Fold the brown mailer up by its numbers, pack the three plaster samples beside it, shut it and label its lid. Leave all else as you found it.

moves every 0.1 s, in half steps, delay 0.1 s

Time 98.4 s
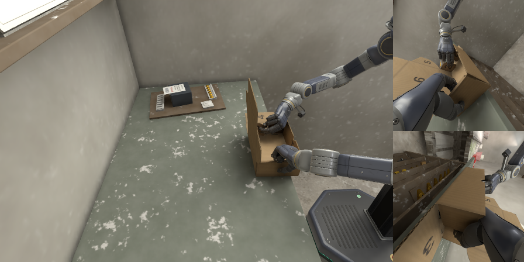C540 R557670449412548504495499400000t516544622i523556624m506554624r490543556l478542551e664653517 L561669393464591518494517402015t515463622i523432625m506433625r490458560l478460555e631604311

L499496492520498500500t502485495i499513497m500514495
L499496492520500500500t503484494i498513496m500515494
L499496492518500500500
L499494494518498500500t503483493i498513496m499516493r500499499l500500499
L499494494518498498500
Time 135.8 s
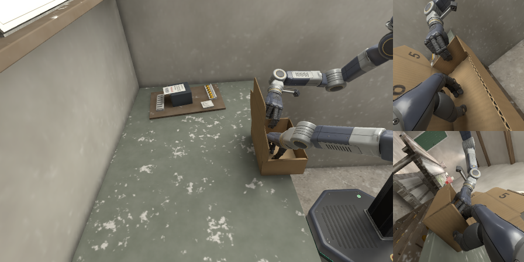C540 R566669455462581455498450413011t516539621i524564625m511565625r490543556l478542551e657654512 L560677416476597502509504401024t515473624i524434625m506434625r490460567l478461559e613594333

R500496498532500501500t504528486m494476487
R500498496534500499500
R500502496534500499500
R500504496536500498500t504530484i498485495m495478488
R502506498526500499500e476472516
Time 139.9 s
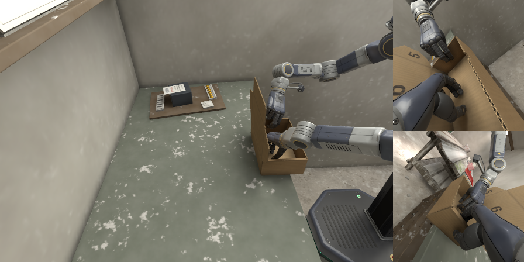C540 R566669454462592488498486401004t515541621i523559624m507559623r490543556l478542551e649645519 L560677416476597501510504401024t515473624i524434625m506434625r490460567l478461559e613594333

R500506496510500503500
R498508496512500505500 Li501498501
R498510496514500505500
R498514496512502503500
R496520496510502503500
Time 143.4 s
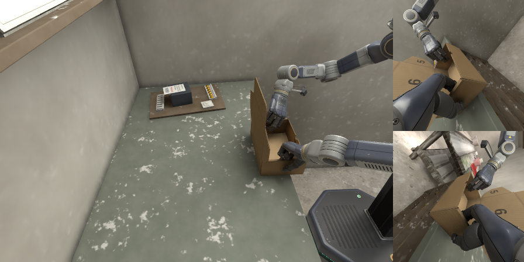C540 R566671454454589498498496400014t515532624i524561625m506561625r490540565l478539559e650645519 L566670395458591503497502400005t515463623i524443625m506443625r490460559l479460553e628593313

R498530498t501515495i499493498m500493497r500500501l501500499 Lt500490497i499506498m500506498r500499498l500499499
R498520498t503528488i498486495m499486493r500501498l501500497 Lt500492497i499505498m500505498
R498508500t505535481i497482492m499482490r500501498 Lt500493498r500499499l500499499
R494500499t504532483i497485493m499485492r500501498l501501497 L492506497t500494498i499504498m499504498r500498499
R488498499t504531484i496485494r500501498 L488504497t500493498
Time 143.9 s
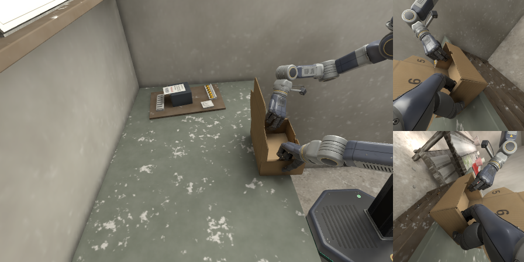C540 R565671454457590499498498400004t516539622i525557624m508557624r490541561l479539557e648644519 L565670394458591503497502400005t515463623i523443625m507443625r490458556l478458551e628593313

R482500496t503528487i496487495m498487494r500501497l501501498 L480504494t501491497i499504499m499505498
R475500493t502520492i498490497m500491496l500500498e476484496 L473504491t501488496i499506498m500506497
R471498493t503518492i499491496r500501497l500500498 L471504491t502486495i499507498m500507497
R477500494t502517493i499491496m499491496l500500498 L475504493
R484500496t501511496i499494498m499494498r500501498l500501498 L482504494t502487496
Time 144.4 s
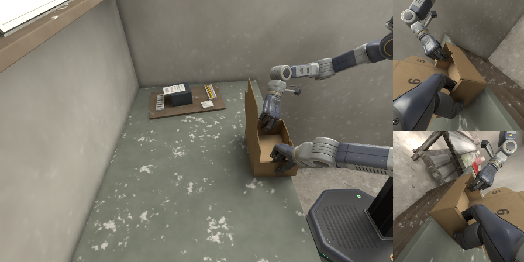C540 R559671452458591499498498400004t516539623i523558625m507558624r490543557l479540553e642641518 L558671393458591503497502400005t515463623i523443625m507443624r490457556l478458551e627596314

Rt501508497i500495499m499496498
Rl500501499 Lt501488496i499506498m499506498
Lt501490497
Rt501510497m500494498 Lt501491497i499505498m499505498
Rt501512496i499493498 Lt501493497 B502499501
Rt501513495i498492497m500493497 Lt501493498i499504499 B507494506
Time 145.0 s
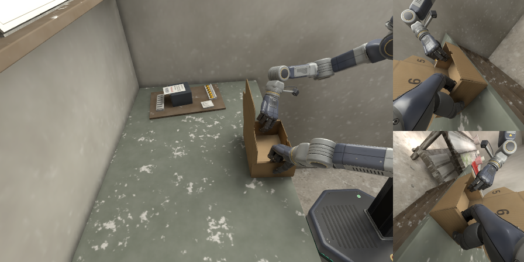C540 R557671452458591499498498400005t515538623i524558625m506558625r490543556l478542551e641640517 L557670393458591503497502400005t515463624i523443625m506443625r490457556l478458551e626597315

Lt501492498 B515486514
Rt501512496i499493497 Lt501488496i499506498m500506497 B524478521
Rt501513495i499492497m499492497 B532471527
Rt501515494i499491497 Lt501491497i499505498m500505498 B539466533
Rt501514495i498492497 L498504502 B544462538
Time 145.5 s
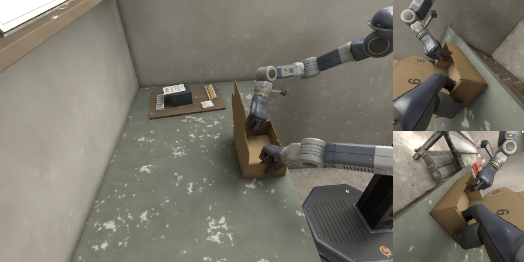C540 R544671452458591496505498400005t515538623i524558625m506558625r490543556l478542551e625640522 L547671393458591500505502400005t514463623i523443625m506443624r490457556l478458551e623597319

Rt501511496i499494498m500494497 B547459541
Rt501510497 B549457542
Rm500494498 B549457543
B548459542
Rt501510497m500495498 B545461539
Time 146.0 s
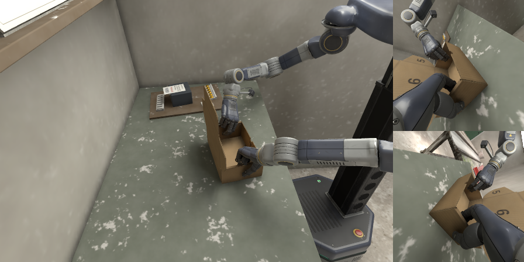C540 R514671449459591489521498402005t515538623i524558625m506558625r490543556l478542551e584640531 L527671392459591493520502402005t514463623i523443625m506443625r490457556l478458551e613597330

Rt501511496m500494497 B541464535
B535469531
Rt501512496 B529475525
Rt501511496 B521481518
B512489511
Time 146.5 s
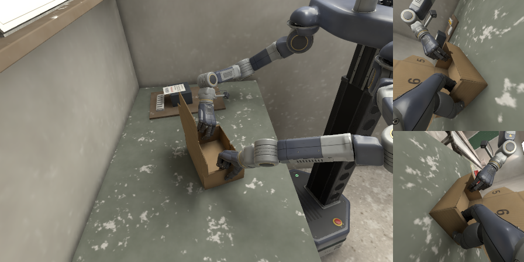C540 R493671445461591485532498405005t516538623i524558625m507558625r490543556l478542551e550640533 L512671389460591488531502405005t514463623i523443625m506443625r490457556l478458551e604597338

Rt501510496
Rt501512496 Lt501490497m500506498
Rt501511496
Rt500508497i499495498m499495498
hold
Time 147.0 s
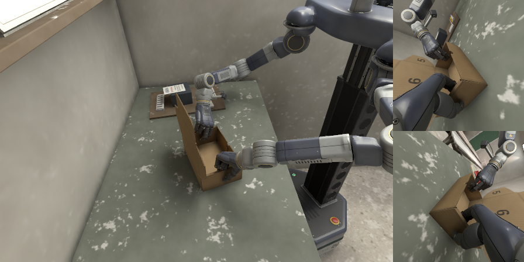C540 R490671443461591484534498406005t516538623i524558625m507558624r490543556l478542551e545640533 L510671387460591488533502406005t514463623i523443625m506442625r490457556l478458551e603597339

Rt500509497 Lt502492497
Rt501511496i499494498m500494498
Rt501515495i498492498m500492497 Lm500505498
Rt502518493i498490497m500491496 Lt501491497
Rt502517494 Lt501488496i499506498m499506497
L502500501 E495500
Lt502488496 E476500
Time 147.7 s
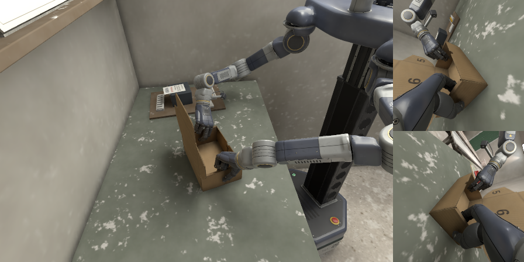C540 R490671443461591484534498406004t516539623i524558625m507558625r490543556l478542551e545640533 L510671387460591488533502406005t514463623i523443625m506443625r490457556l478458551e603597339

R502500501 E446500
E418500
E407500
E419500
E448500
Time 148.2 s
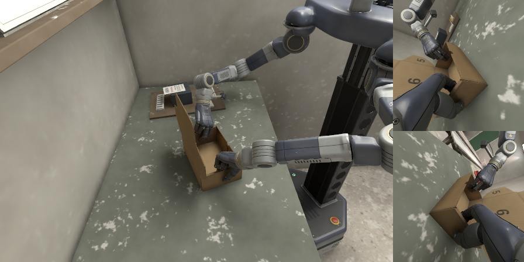C540 R490671443461591484534498406005t516539623i524558625m507558625r490543556l478542551e545640533 L510671387460591488533502406005t514463623i523443625m506443624r490457556l478458551e603597339

hold
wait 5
Rt501512495i499493497m499493497 Lt501492498i500504499m500504499
Rt500503499i500498499m500498499 Lt500498500i500501500m500501500
Rt500499500i500501500m500501500 Lt500501500i500499500m500499500
Rt500498500i500502500m500502500 Lt500502500i500498500m500498500
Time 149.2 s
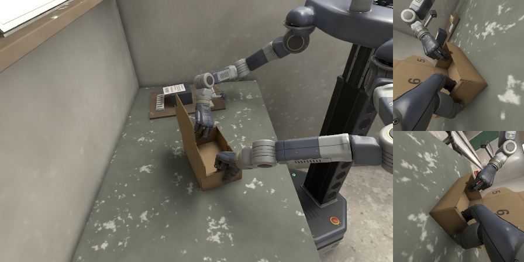C540 R490671443461591484534498406006t515538624i524559625m507559625r490543556l478542551e545640533 L510670387460591488533502406006t514464624i523443625m506442625r490457556l478458551e603597339

Rt500497500i500503500m500503500 L500500500t500503500i500497500m500497500
Rt500495500i500504500m500504500 Lt500504500i500495500m500495500
Rt500492500i500507500m500507500r500500503l500498504 Lt501507500i500492500m500493500r500501502l500501501
Rt500492500i500505500m500505500r500498506l500499503 Li500494500r500502506l501502505
Rr500499504l501499506 Lr500502504l500501504
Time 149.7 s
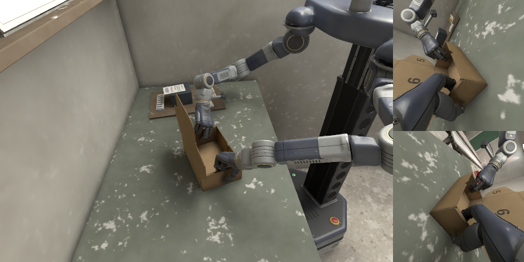C540 R490671443461591484534498406020t515531624i524566625m507566625r490543558l478540553e545640533 L510671387460591488533502406020t514470624i523435625m506435625r490458557l478459551e602597339

Rt500497501r500498505l501499504 Lt500502500r500502506l501501506
R502488500r500499505l501499504 L502488500m501499500r500501505
R502450500r500498505l500500502 L502448500l501501504
R502412500r500500502l500500501 L502412498502498502500
R504396504500502500500r500500501 L504406490506492504500r500500501l500500501
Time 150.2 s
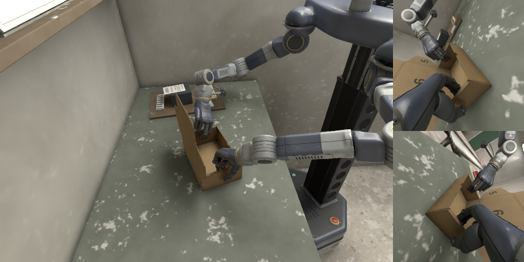C540 R490664443461591484534498406026t515526625i524567625m507567625r490540566l479539559e544639533 L510663387460591488533502406025t515473624i523433625m507433625r490460565l479461559e603594339

R504402512498506498500t500495500i500505500m500505500e474452508 L506422482514484504500
R506432532498518496500t500487500i500514500m500514500 L504446474520476506500
R507462552496530494500t500484500i500516500m500516500 L502468470522472508500
R509482560496536494500 L504480472522472510500
R509490562496536494500 L504484472524470510500
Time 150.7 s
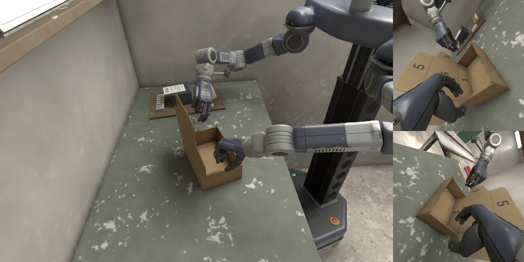C540 R491645451461592489518495402054t515513625i524582625m507581625r490540566l479539559e541631539 L510648381457590494550518415025t515473624i523433625m507433625r490460566l479461559e613587336

R505492560496536494500 L506486472524470508500
R499494558496536492500e528508532 L506488472522472508500
R491496556496536492500e524504528 L504488472522472510500
R483496554496534494500e520504522 L504488472524470510500
R473496552496534494500 L504486472524472508500
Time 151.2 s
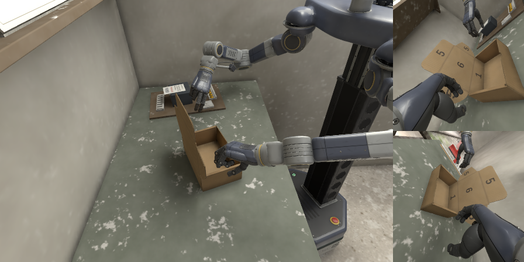C540 R490644468465594498483491402060t515509625i524584625m507584625r490540566l479539559e550634548 L511644374450587501568540439025t515473624i523433625m507433625r490460566l479461559e623591333

R465498550496536494500 L504486472522472508500
R457500546496536492500 L506488472522472508500
R451500545496536492500 L506488472522470508500
R446500543496536494500 L504488470522470510500
R442500543496536494500 L504488468520470510500
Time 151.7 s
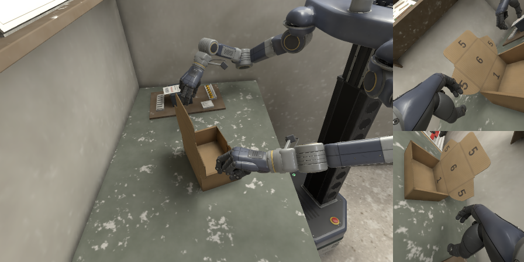C540 R479644481472596504451490414060t515509625i524584625m507584625r490540566l479539559e552634550 L511640366443582504578555469025t515473624i523433625m507433625r490460566l479461559e631591332

R442500543498536494500e484480498 L504488466518468508500
R442500543498534494500 L504490462516466506500
R443500545496536494500 L504492460510466506500e486456506
R443500545496536496500 L502494460506468506500e478456508
R442500543496536496500 L502496476504480504500e482472506
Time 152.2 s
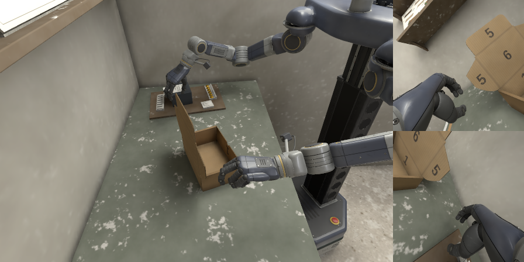C540 R462644493481598509424491436060t515509625i524584625m507584625r490540566l479539559e547629549 L511638355437578497578563502025t515473624i523433625m507433625r490460566l479461559e632584333

R442500543496536494500 L502498492e492492502
R442500543496536494500 Le496502500
R442500543496536494500
R445502545496534494500 L502498500
R444508543498534496500
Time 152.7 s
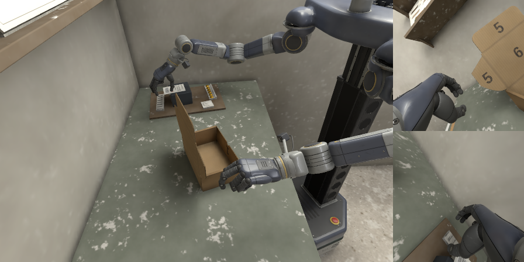C540 R446645504491599510407495465060t515509625i524584625m507584625r490540566l479539559e540623544 L511638353437577495577564508025t515473624i523433625m507433625r490460566l479461559e630581334

R446524541498534496500
R452546537496530496500
R472574524498518498500
R490584508500508500500e504524486
R502556502
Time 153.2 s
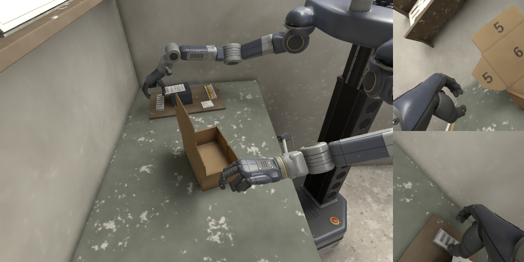C540 R435658513498600508401498489060t515509625i524584625m507584625r490540566l479539559e535621537 L511638353437577495577564508025t515473624i523433625m507433625r490460566l479461559e630581334

hold
hold
R502498500
hold
hold
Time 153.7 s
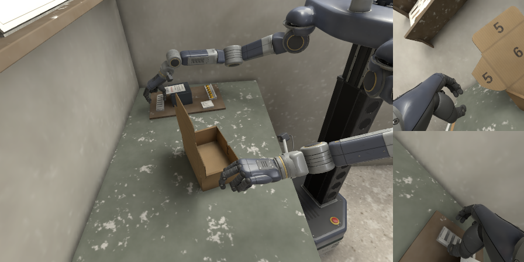C540 R435662513497600509401498489060t515509625i524584625m507584625r490540566l479539559e536623537 L511638353437577495577564508025t515473624i523433625m507433625r490460566l479461559e630581334

hold
L504498502
R506496500 L508496504
L508494504
R504498502
hold
